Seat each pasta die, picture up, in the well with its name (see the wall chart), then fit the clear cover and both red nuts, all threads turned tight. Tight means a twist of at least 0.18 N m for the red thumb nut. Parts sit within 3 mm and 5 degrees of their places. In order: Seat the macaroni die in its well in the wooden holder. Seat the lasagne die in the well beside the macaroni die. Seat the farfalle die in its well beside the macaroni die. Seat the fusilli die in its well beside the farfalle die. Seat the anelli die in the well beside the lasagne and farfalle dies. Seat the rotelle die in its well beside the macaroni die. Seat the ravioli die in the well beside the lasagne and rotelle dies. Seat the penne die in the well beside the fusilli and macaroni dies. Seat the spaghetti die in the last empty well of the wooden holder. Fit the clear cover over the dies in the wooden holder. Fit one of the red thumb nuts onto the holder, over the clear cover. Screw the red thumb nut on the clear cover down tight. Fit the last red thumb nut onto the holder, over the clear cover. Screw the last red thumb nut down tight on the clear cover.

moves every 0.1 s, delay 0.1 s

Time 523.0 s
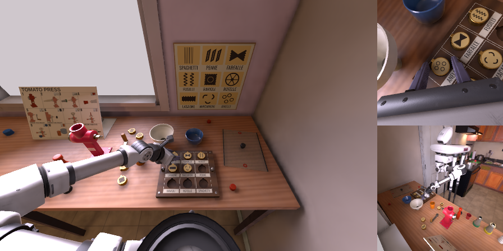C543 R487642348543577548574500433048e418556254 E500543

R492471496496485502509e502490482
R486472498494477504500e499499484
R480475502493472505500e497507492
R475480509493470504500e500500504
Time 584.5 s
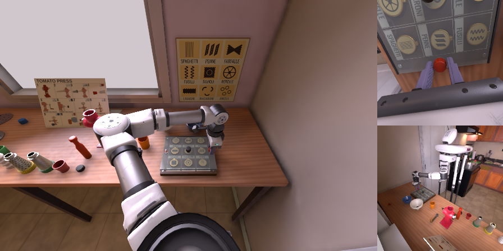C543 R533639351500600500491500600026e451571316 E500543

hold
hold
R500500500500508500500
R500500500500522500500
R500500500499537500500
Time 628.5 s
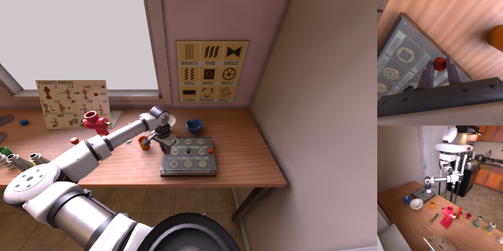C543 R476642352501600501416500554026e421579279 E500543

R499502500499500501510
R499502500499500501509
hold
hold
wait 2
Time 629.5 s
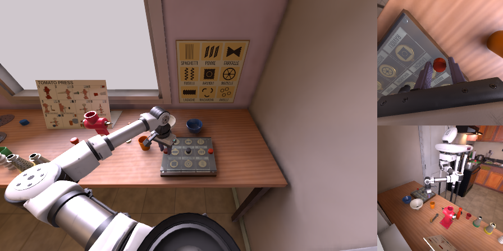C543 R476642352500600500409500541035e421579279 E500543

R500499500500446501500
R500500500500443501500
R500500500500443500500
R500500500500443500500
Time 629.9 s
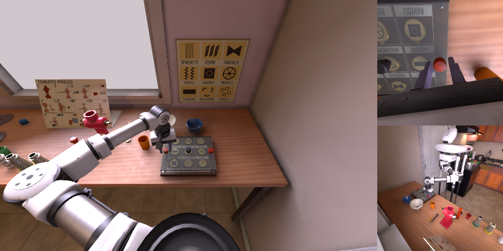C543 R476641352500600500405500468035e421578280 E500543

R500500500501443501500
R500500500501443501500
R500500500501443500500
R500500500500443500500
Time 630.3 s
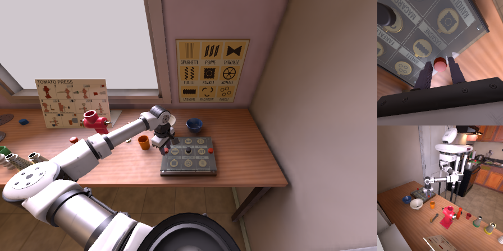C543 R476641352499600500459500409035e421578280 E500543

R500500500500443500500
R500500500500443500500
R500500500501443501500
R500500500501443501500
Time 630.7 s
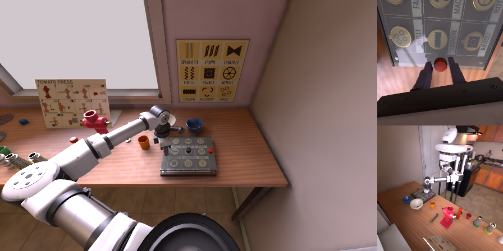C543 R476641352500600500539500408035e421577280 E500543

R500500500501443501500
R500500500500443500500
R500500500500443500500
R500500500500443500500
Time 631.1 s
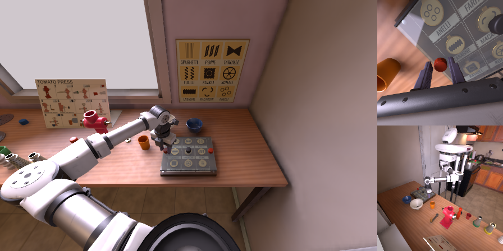C543 R476641352500600500594500466035e421577280 E500543

R500500500501443501500
R500501500501443501500
R500501500500443501500
R500500500500443500500
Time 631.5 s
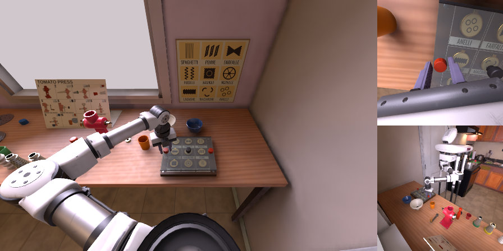C543 R476641352500600500589500545035e421576280 E500543

R500500500500443500500
R500500500501443501500
R500500500500443501500
R501500500500443500500
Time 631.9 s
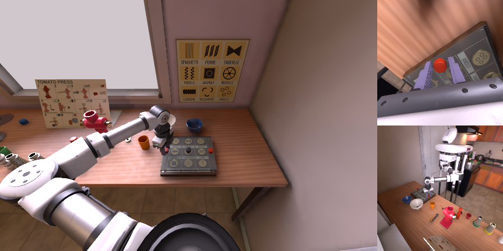C543 R476641352500600500527500596035e422575280 E500543

R500500500501447500500
R500500500501455501500
R500500500500468500500
R501500500500485500500
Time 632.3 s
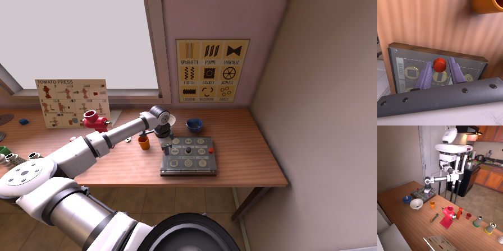C543 R476641352500600501454499589035e422574280 E500543

hold
hold
R500500500500500500477
hold
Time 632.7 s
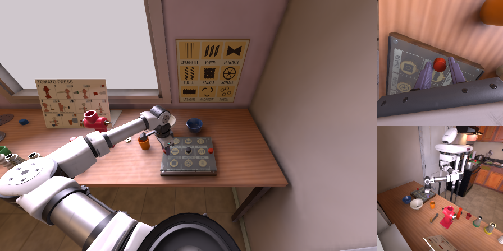C543 R476641352500600500443500582035e422574280 E500543

hold
hold
hold
hold
R499500500500508500500
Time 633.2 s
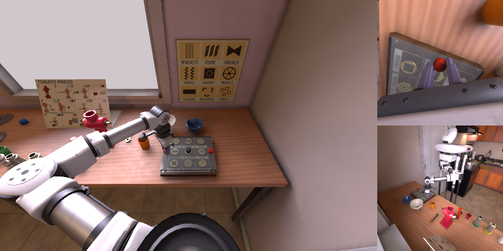C543 R476641352500600500443500582026e422574280 E500543

R499500500500522500500
R499500500499537500500
R499500500499549500500
R499500500499555499500
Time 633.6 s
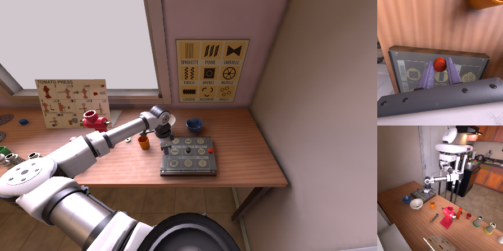C543 R476641352500600501477499597026e422574280 E500543

R499500500499557499500
R499500500499558500500
R499500500499558500500
R499500501498557500500
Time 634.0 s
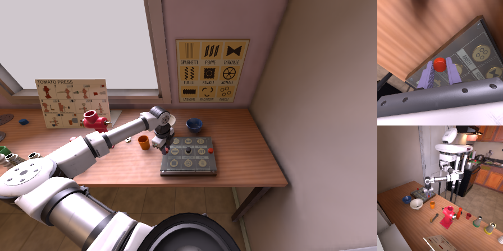C543 R476641351500600501555499583026e421574279 E500543

R499500501498557500500
R499500501498558500500
R499500501498558500500
R499500501498558500500
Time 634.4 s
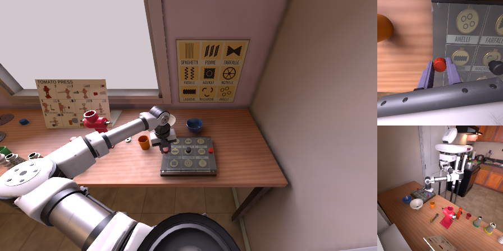C543 R476641351501600501599499516026e421574279 E500543

R499500501499557500500
R499500501499557500500
R500500501499558500500
R500500501499558500500
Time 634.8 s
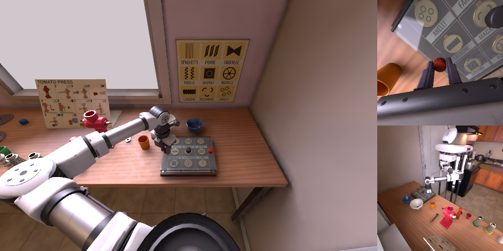C543 R476641351500600501579500439026e421574279 E500543

R500500501499558500500
R500500501499558500500
R500500501499557500500
R500500500499557500500
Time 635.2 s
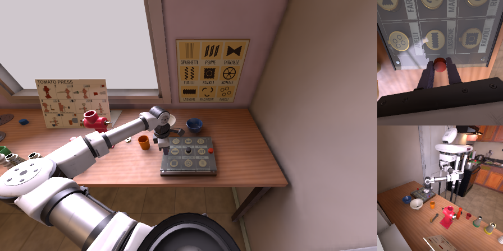C543 R476641352500600501509501400026e421574279 E500543

R500500500499558500500
R500500500499558500500
R500500500499557500500e499524502
R500500500499557501500
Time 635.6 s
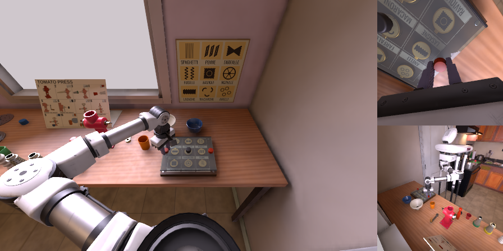C543 R476641352501600501433501426026e421573279 E500543

R500500500499557501500
R500500500499557501500
R499500500499557501500
R499500500499553501500
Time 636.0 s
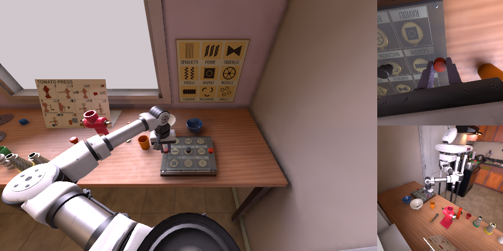C543 R476641352501600501400501498026e421579279 E500543

R499500500499545501500e500501502
R499500500499531501500
R499500500499515501500
hold
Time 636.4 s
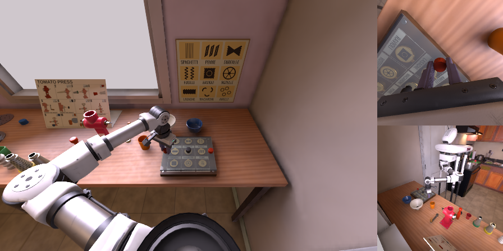C543 R476641352501600501415500552026e421579279 E500543

hold
R499500500499500501510
R499500500499500501509
hold
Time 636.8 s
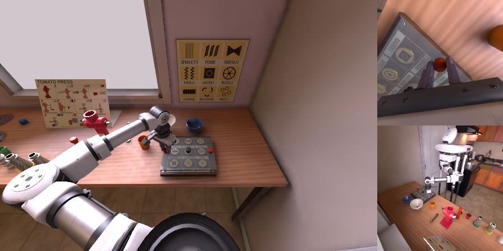C543 R476641352501600501416500554026e421579279 E500543

hold
R500500500499497500500
R500500500500485500500
R500500500500470501500
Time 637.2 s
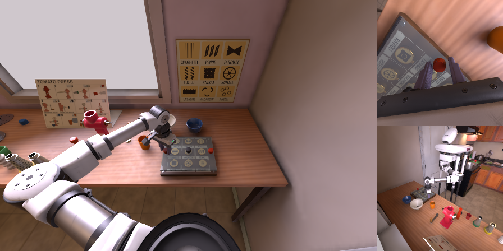C543 R476641352500600500414500550035e421579279 E500543

R500500499500456501500
R500500500500448500500
R500500500501444500500
R500500500501443501500
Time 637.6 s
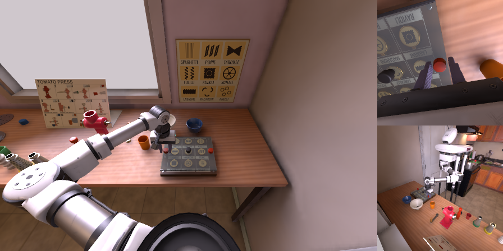C543 R476641352500600500401500488035e421578280 E500543

R500500500500443501500
R500500500500443500500
R500500500501443500500
R500500500501443501500
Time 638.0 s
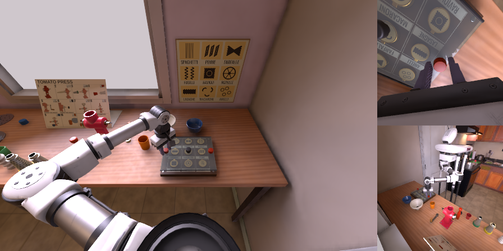C543 R476641351500600500441500419035e421578280 E500543

R500500500500443500500
R500500500500443500500
R500500500500443500500
R501500500501443501500
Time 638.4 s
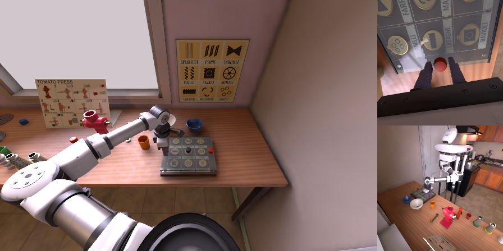C543 R476641352500600500519500402035e421577279 E500543

R500500500501443501500
R500500500500443501500
R500500500500443500500
R500500500501443500500
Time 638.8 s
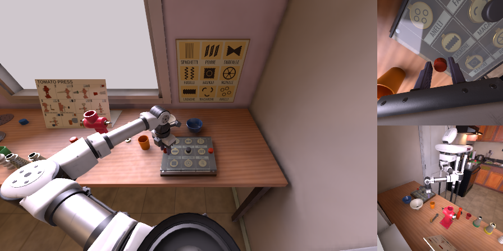C543 R476641352500600500585500447035e421576280 E500543

R500500500501443501500
R500500500500443501500
R500500500500443500500
R500500500501443500500
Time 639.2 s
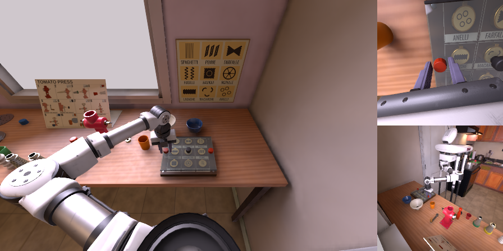C543 R476641352500600500596500527035e422575280 E500543

R500500500501443501500
R500500500500443501500
R500500500500443500500
R500500500500443500500
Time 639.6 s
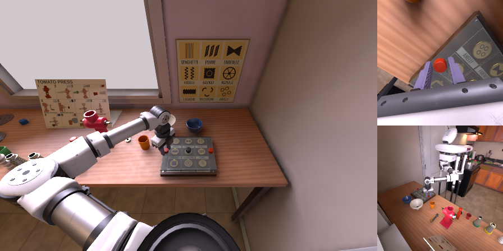C543 R476641352500600500546500589035e422574280 E500543

R500500500500443500500
R500500500501444501500
R500500500501451501500
R500500500500461500500
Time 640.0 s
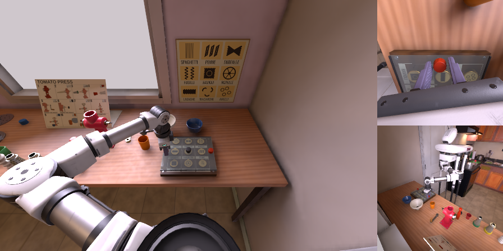C543 R476641352500600500468500595035e422573280 E500543

R500500500500477500500
hold
R500500500500499500500
R500500500500500500477
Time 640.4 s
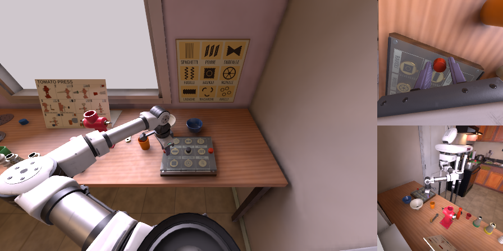C543 R476641352500600500443500582035e422573280 E500543

hold
hold
hold
hold
hold
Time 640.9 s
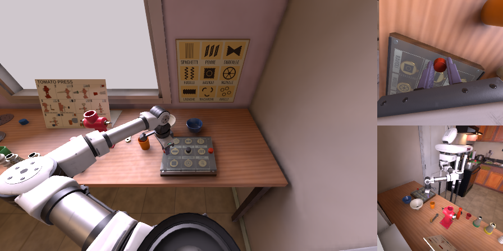C543 R476641351500600500443500582025e422573280 E500543

R500500501500503500500
R500500501500515500500
R500500501500530500500
R500500500500544500500
R500500500499552499500
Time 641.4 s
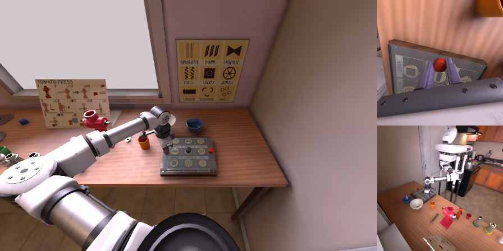C543 R476641352500600500461500592025e422573280 E500543

R500500500499556499500
R500500500499557499500
R500500500499557499500
R500500500498557499500
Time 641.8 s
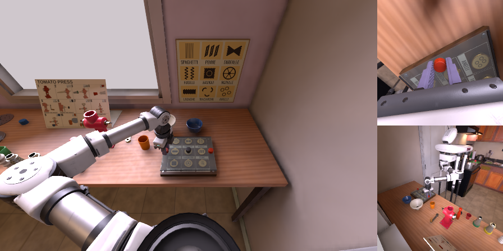C543 R476641352500600501537499593025e422573280 E500543

R500500500498557500500
R500500500498557500500
R500500500498557500500
R500500500498557500500
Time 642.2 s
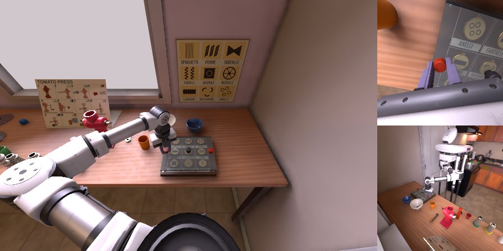C543 R476641352500600501593499536025e421573279 E500543

R499500500499557500500
R499500500499557500500
R499500500499557500500
R499500500499557500500
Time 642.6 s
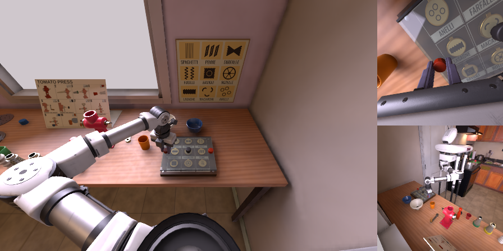C543 R476641352500600501590500456025e421573279 E500543

R499500500499557500500
R499500500499557500500
R499500500498557500500
R499500500498557500500
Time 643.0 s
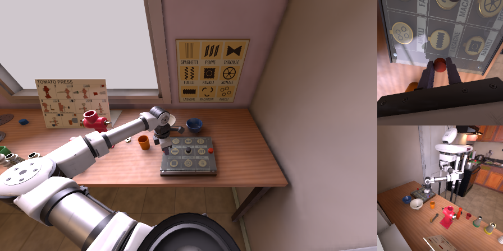C543 R476641352501600501529501404025e421573279 E500543

R499500500499557501500
R499500500499557501500
R499500500499557501500
R499500500499557501500
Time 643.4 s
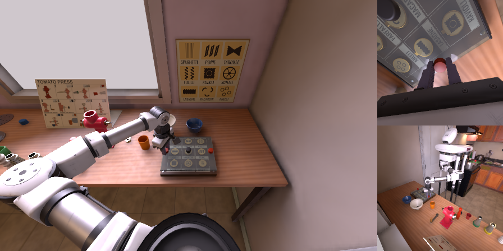C543 R476641351501600501450501414025e421573279 E500543

R499500500499557501500
R499500500499557501500
R499500501499558501500
R499500501499556501500e499522502
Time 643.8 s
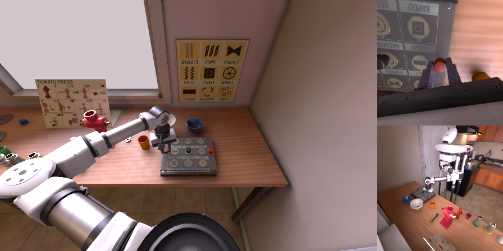C543 R476641351501600501402501478025e421573279 E500543

R499500501499549501500
R499500501499539501500
R499500500499523501500
R499500501500509501500
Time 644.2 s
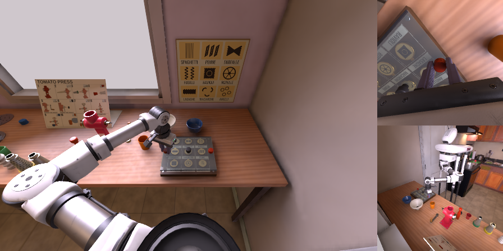C543 R476641351501600500411501546025e421579279 E500543

hold
hold
R499500501500499501510
hold
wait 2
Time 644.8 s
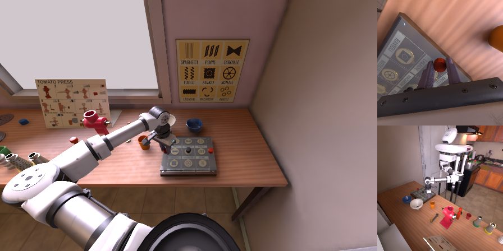C543 R476641351501600500415500553025e421579279 E500543

hold
hold
R501500499500498500500
R501500499500485500500
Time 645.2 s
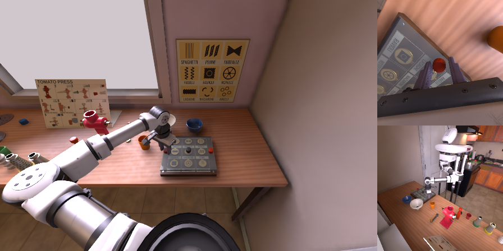C543 R476641352500600500415500553035e421578279 E500543

R500500500500470500500
R500500500500457501500
R500500500500449501500
R500500500500445500500
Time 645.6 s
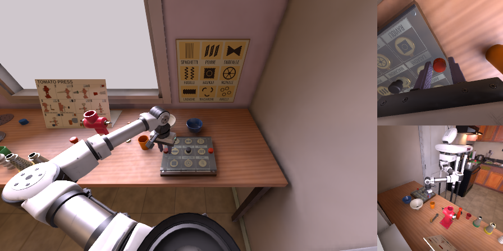C543 R476641352500600500402500518035e421578279 E500543

R500500500501443500500
R500500500501443500500
R500500500500444501500
R500500500500444500500
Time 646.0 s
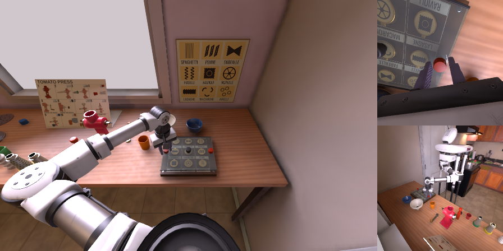C543 R476641352500600501419500441035e421578279 E500543

R500500500500443500500
R500500500500443500500
R500500500500444501500
R500500500501444501500
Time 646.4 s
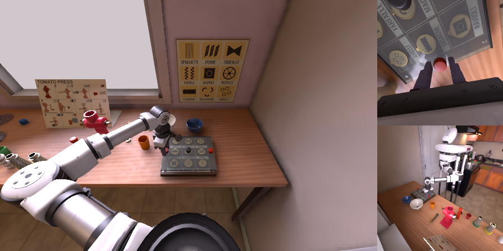C543 R476641352500600500487500401035e421577280 E500543

R500500500501444501500
R500500500500443500500
R500500500500445500500
R500500500500451501500
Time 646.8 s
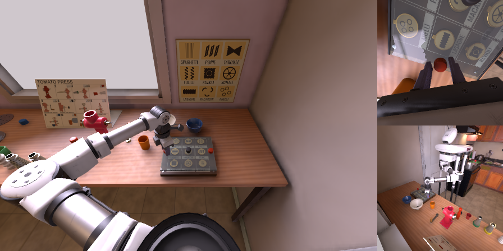C543 R476641352500600500563500422035e422576280 E500543

R500500500501461501500
R500500500501477500500
hold
hold
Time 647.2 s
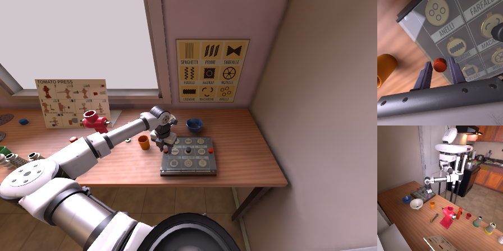C543 R476641352500600500595500468035e421576280 E500543

R500500500500500500477
hold
hold
hold
hold
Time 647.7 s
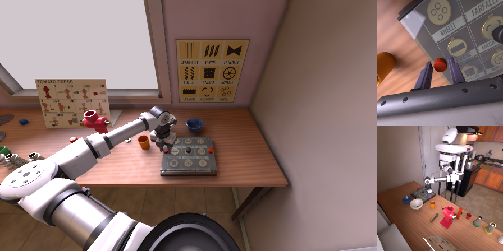C543 R476641351500600500595500469028e421576280 E500543

hold
R500500500500503500500
R500500500500515500500
R500500500500529500500
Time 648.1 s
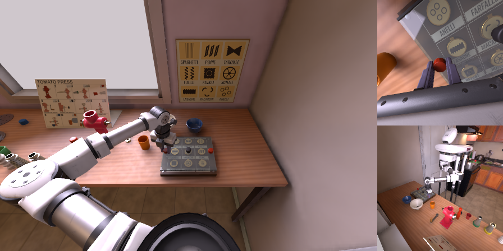C543 R476641351500600500595500468026e421576280 E500543

R500500500500542500500
R499500500499550500500
R499500500499554500500
R500500500499555500500
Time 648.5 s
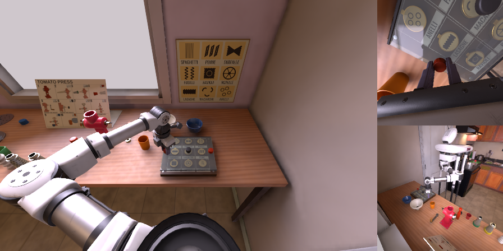C543 R476641351500600500564500423026e421575280 E500543

R500500500499555500500
R500500500499555500500
R499500500499556500500
R499500500498557500500
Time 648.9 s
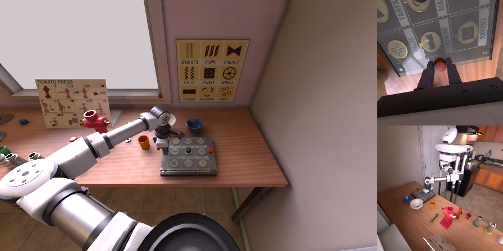C543 R476641352500600501491501400026e421575279 E500543

R500500500498557500500
R501500500499557500500
R501500499499551499500
R500500499499543500500
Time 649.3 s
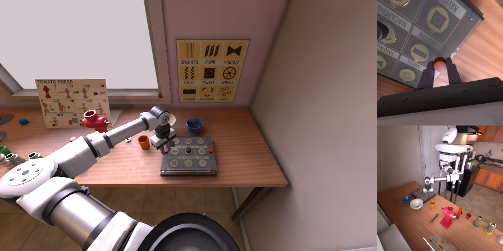C543 R476641352500600501425500434026e422574280 E500543

R500500499499528500500
hold
hold
hold
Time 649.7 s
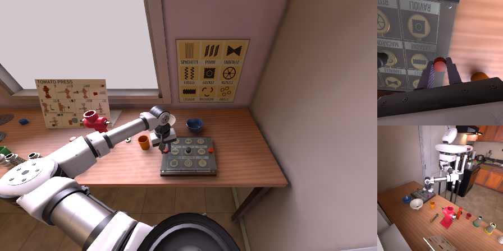C543 R476641352500600500406500466026e422574280 E500543

R500500499499516500500
R500500499499529500500
R500501499499540500500
R499501499500545500500e499519499
